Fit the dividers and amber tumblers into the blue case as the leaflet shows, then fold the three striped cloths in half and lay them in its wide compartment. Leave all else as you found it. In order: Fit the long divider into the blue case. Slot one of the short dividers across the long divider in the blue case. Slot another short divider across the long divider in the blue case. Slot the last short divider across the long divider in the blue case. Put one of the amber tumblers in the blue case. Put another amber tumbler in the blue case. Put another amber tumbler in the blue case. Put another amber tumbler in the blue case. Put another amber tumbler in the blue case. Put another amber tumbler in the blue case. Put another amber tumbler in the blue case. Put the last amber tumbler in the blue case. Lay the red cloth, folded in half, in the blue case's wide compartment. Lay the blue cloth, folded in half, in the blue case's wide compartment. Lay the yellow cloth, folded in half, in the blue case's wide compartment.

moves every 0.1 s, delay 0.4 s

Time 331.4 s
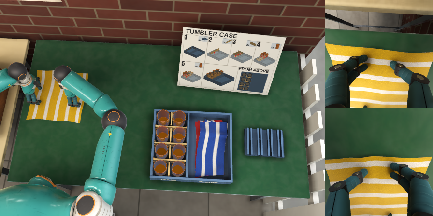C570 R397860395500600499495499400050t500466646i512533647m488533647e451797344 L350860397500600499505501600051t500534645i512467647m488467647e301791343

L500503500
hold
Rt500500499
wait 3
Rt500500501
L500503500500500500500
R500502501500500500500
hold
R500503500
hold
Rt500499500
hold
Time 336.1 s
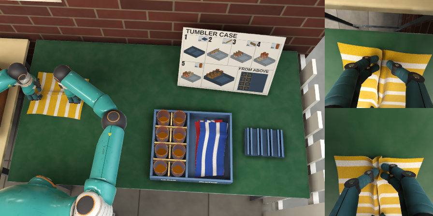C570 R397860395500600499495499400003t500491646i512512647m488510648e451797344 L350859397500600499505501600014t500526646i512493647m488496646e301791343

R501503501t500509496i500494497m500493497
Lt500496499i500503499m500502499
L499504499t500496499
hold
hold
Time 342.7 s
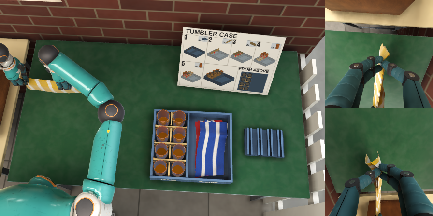C570 R397819394500600500495500400000t500495644i512508646m488508647e451776345 L350819396500600500505500600000t500515644i512502645m488502646e299771342

hold
hold
R500500500
hold
hold
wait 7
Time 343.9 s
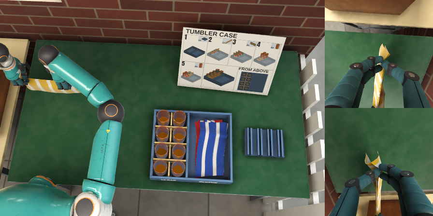C570 R397819394500600500495500400000t500495644i512508646m488508647e451776345 L350819396500600499505501600000t500515644i512502645m488502646e299771342

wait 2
R501497498500501500500 L500496499500501500500
R501494496500502500500 L501493499500502500500
R502492492500504500500 L502492499500504500500
R502492489500506500500 L503493499500506500500
R503493486500509500500e512492497 L504492499500508500500
R503493482500510500500e514488496 L505492499500510500500
R503493479499511500500e515490495 L507492499500512500500
R503493477499513500500 L507493498500513500500
R503492476500515500500 L508494497500514500500
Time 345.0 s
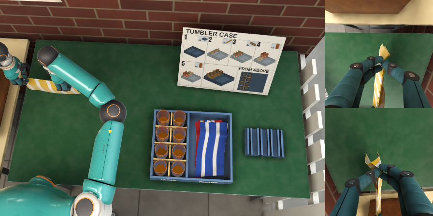C570 R397816390500600500488500401000t500495644i512508646m488508647e455774344 L351816395500600499512501599000t500515644i512502645m488502646e300769342

R503492474500515500500e515490494 L510493497500515500500
R502493473499516500500e514485493 L511492497501516500500
R501493472499516500500e511487494 L512492497501516500500
R501493472499517500500e509491495 L513493496500516501500
R500492473499517500500 L514493496500517501500
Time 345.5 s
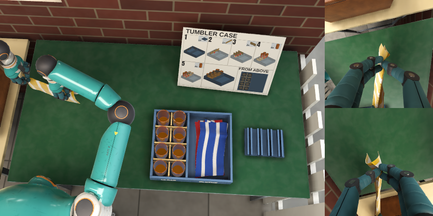C570 R399811377500600501461501408000t500495644i512508646m488508647e463769342 L356811394500600499539501592000t500515644i512502645m488502646e304767343

R499492473499517500500 L515493496500517500500
R498493474499516499500 L515493495500516500500
R498495475499516499500 L515494495500516500500
R498498476499516500500 L515498495500515500500
R497500479499514500500 L514500495500514500500
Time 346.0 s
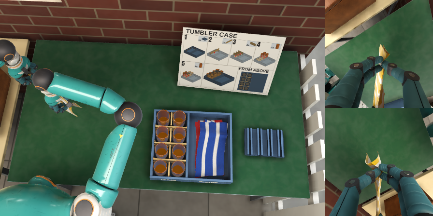C570 R399808363500600500437500423000t500495644i512507646m488507646e468764339 L363808392500600500564500577000t500515644i512502645m488502646e309765343

R497500480499513500500 L514500495500513500500
R497500482499512500500 L513500495501512500500
R497500484499511500500 L511500495501511500500
R497500487499509500500 L510500496500509500500
R497500490500507500500 L508500498500506500500
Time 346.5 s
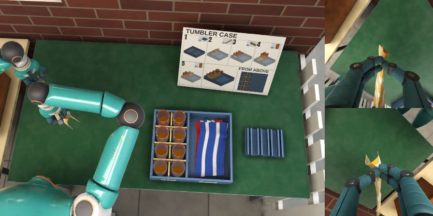C570 R397806350500600500416500446000t500495644i512507646m488507646e470762338 L372806388500600499584501554000t500515644i512502645m488502646e315765344

R498500493500505500500 L505499499500504500500
R499500495499503500500 L503499499500503500500
hold
R499500498
hold
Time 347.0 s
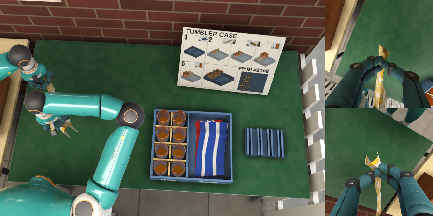C570 R396806344500600500408500460000t500495644i512507646m488507646e469760337 L377806386499600500592501540000t500515644i512502645m488502646e318764344

hold
hold
L500500501
L500501500
hold
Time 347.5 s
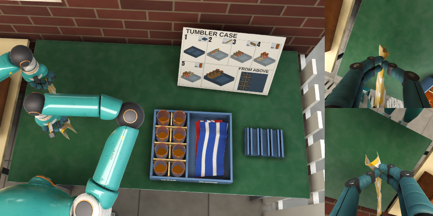C570 R396806343500600500407500462000t500495644i512507646m488507646e469760337 L378806385499600499593501538000t500515644i512502645m488502646e318764344

L500500501
hold
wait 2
B500499499
B500496498
B500493497
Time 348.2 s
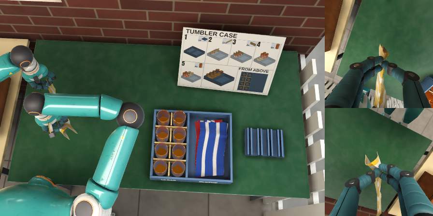C570 R396806343500600500407500462000t500495644i512507646m488507646e469760337 L378806385499600500592501538000t500515644i512502645m488502646e318764344

B501490495
B501487494
B501485493
B501482491
B501479489
B501477488
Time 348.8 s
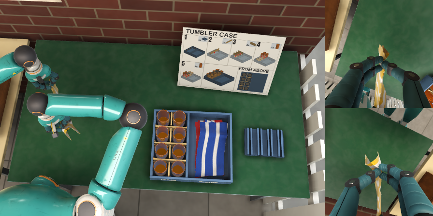C570 R401806343500600500407500463000t500495644i512507646m488507646e475760336 L383806385499600500593501537000t500515644i512502645m488502646e324764345

B501475488
B501473487
B501470486
B502468484
B502467483
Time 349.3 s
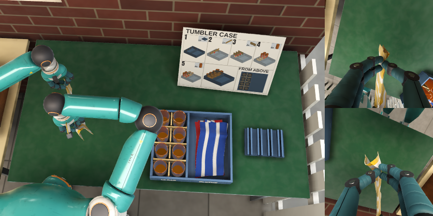C570 R415806343500600500406500467000t500495644i512507646m488507646e490760333 L400806385499600500594501533000t500515644i512502645m488502646e340764348

B502466483
B501464483
B501463482
B502462481
B502462481
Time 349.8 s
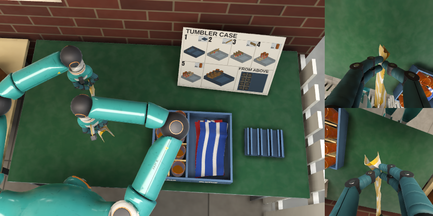C570 R438806341500600499404500472000t500495644i512507646m488507646e513760327 L425806385499600500596501528000t500515644i512502645m488502646e363764351

B502461481
B501461480
B501461480
B502461481
B502462481
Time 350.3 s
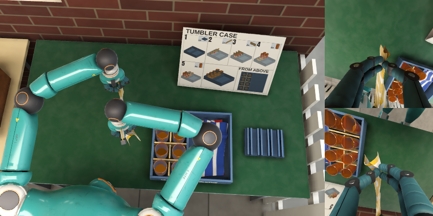C570 R465806338500600499402500479000t500496644i512507646m488507646e539760317 L455806382499600500598501521000t500515644i512502645m488502646e392764352

B502462481
B501463482
B501464483
B502466483
B502467483
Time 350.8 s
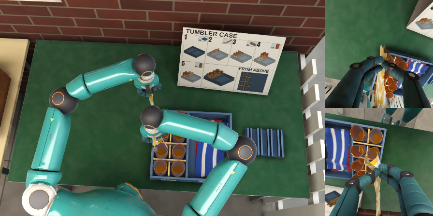C570 R493806332500600499401500487000t500496644i512507646m488507646e565760306 L486806376499600500599501513000t500515644i512502645m488502646e421764352

B501469484
B501471486
B501472487
B501474487
B501477488
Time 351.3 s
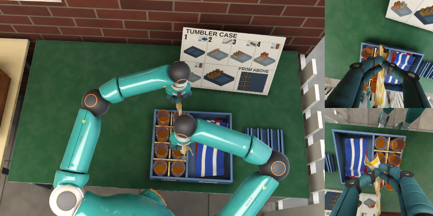C570 R518806324500600499400500493000t500496644i512507646m488507646e587760294 L514806370499600500600501507000t500515644i512502645m488502646e446764349

B502480490
B501482491
B501485493
B501488494
B501491495
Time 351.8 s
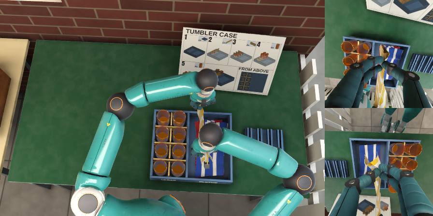C570 R536806318500600500400500498000t500496644i512507646m488507646e603760285 L534806363499600500600501502000t500515644i512502645m488502646e465764347

B500493496
hold
B500499500
hold
hold
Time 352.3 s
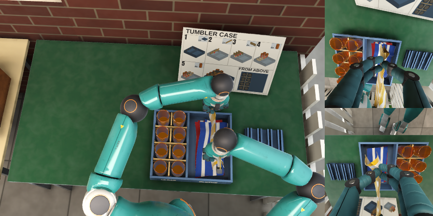C570 R545806315500600499400500501000t500496644i512507646m488507646e610760280 L544806360499600500600501499000t500515644i512502645m488502646e473764345

hold
hold
hold
hold
R500500500500500500500 L500500500500500500500
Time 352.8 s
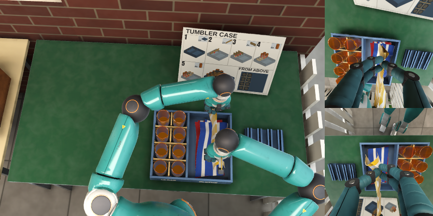C570 R545806314500600499400500501000t500496644i512507646m488507646e610760280 L544806360499600500600501499000t500515644i512502645m488502646e473764345

hold
hold
hold
hold
hold
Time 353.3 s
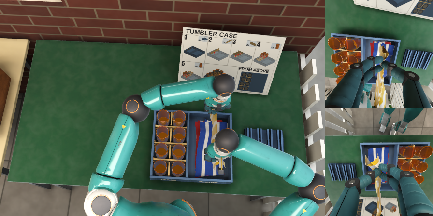C570 R545806314500600500400500501000t500496644i512507646m488507646e610760280 L544806359499600500600501499000t500515644i512502645m488502646e473764345

hold
hold
R501506499 L502505499
R504512497 L504510497
R506519496 L506518496
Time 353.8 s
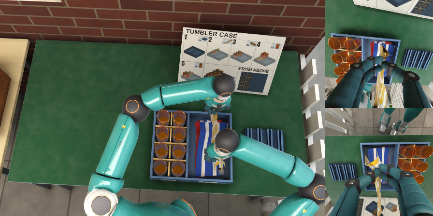C570 R545806314500600500400500501000t500496644i512507646m488507646e610760280 L544806359499600500600501499000t500515644i512502645m488502646e473764345

R508523496 L508523496
R509526496500500499500 L509527496500500499500
R509527497500500498500 L510527496500500497500
R509526498500500497500 L509526497500500497500
R508524499500500496500 L508524499500500496500
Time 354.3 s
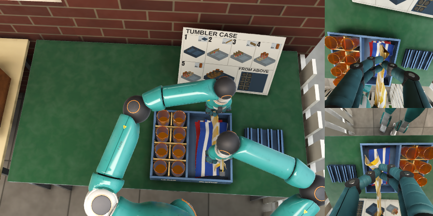C570 R547812313500600499400500501000t500496644i512507646m488507646e613764279 L546811358499600500600501499000t500515644i512502645m488502646e475768345

R508519499500500496500 L509520500500500495500
R509515499499499495500 L509515500500500495500
R511511499499500495500 L511511499499500495500
R511509499500500495500 L512509499499500495500
R511507499500500496500 L511508499500500495500
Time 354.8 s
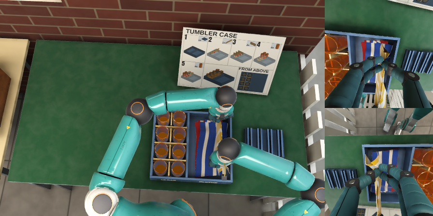C570 R552826312506600499400506501000t500496644i512507646m488507646e615771278 L552825357504600500600496499000t500515644i512502645m488502646e475776346

R510507499500500497500 L509507500
R507507500 L507507500500500498500
R504507500 L504508500
R501507500e500500500 L501508500
R498507500 L498506500
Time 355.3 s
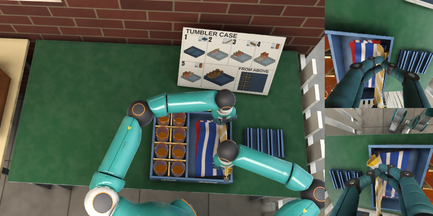C570 R558831311514599499401514501000t500496644i512507646m488507646e616772277 L558831356513599499599487499000t500515644i512502645m488502646e476780346

R498504500 L498504500
L499501500
hold
hold
hold
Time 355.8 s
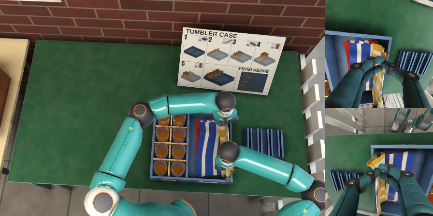C570 R560835311515599499401515501000t500496644i512507646m488507646e617773277 L559835356514599499599486499000t500515644i512502645m488502646e476782346

hold
R500496500 L501496501
R501491500 L501491501
R502488500500500499500 L501488500
R502487500 L501487500
R501488500 L501488500
R500491500 L501490500
